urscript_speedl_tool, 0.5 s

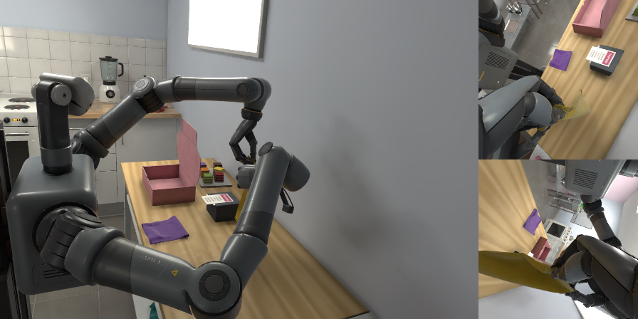R 72 390 952, 12 41 90, -99 9 8, 0, tips 16 41 124, 24 52 125, 6 52 126, -13 48 121. L 69 344 1032, 49 87 -4, 87 -49 -1, 0, tips 16 -42 123, 24 -55 124, 6 -52 125, -13 -48 121. Base. Camera 1478, 3 32 95, 100 -9 0

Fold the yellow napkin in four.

speedl(in_tool([-0.007, -0.008, -0.023, 0.14, 0.18, -0.53]), a=5) # right
rq_move(255) # right
set_thumb([0.000, 0.000, 0.000]) # right
set_index([0.000, 0.000, 0.000]) # right
set_middle([0.000, 0.000, 0.000]) # right
set_ring([0.000, 0.000, 0.000]) # right
speedl(in_tool([-0.017, -0.021, 0.009, -0.28, -0.12, -0.10]), a=5) # left
rq_move(255) # left
set_thumb([0.000, 0.000, 0.000]) # left
set_index([0.000, 0.000, 0.000]) # left
set_middle([0.000, 0.000, 0.000]) # left
set_ring([0.000, 0.000, 0.000]) # left
set_base([0.000, 0.000, 0.000])
